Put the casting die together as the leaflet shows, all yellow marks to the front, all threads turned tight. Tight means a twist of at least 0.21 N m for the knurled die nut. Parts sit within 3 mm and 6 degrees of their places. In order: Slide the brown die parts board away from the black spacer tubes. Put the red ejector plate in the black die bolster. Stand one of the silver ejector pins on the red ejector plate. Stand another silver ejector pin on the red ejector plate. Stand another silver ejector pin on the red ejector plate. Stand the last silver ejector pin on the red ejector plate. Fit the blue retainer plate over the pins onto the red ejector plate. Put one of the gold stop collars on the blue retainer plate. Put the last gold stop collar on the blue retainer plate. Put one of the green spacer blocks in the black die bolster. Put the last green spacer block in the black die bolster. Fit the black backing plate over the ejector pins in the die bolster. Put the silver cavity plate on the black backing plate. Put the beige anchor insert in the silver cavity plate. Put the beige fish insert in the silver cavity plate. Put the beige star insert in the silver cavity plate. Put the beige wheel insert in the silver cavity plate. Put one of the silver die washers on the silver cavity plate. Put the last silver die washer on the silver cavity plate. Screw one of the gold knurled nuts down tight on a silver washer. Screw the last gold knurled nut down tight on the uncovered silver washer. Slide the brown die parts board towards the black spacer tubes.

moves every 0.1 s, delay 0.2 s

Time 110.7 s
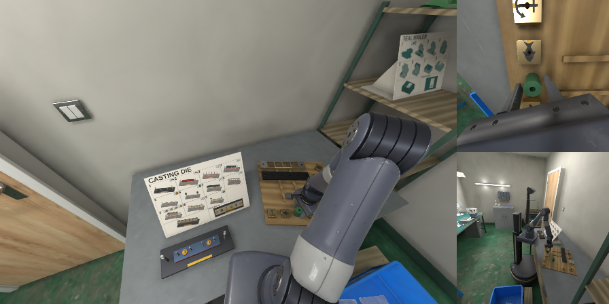C545 R587685330500600500475500597043e571548304 E509545

R500500499501500500466
hold
R500499500500500500500
hold
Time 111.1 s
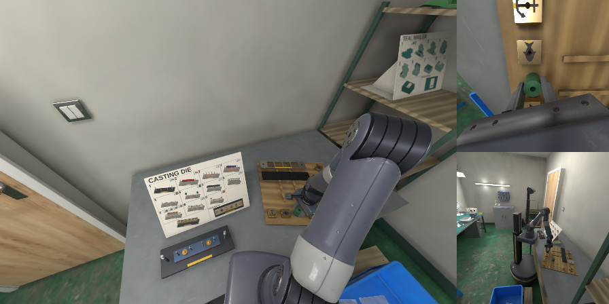C545 R587685330500600501475500597033e571548304 E509545

hold
hold
R498482499
R492464498
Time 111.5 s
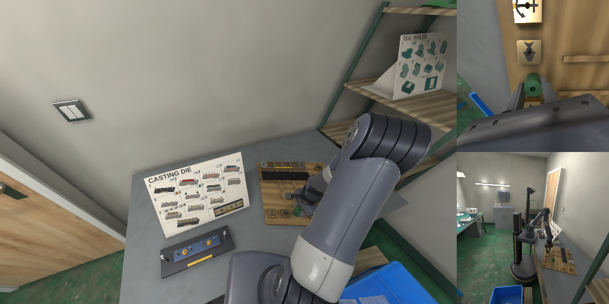C545 R587685330500600500475500597033e571548304 E509545

R473460495
R453468493
R441478492
R436486491
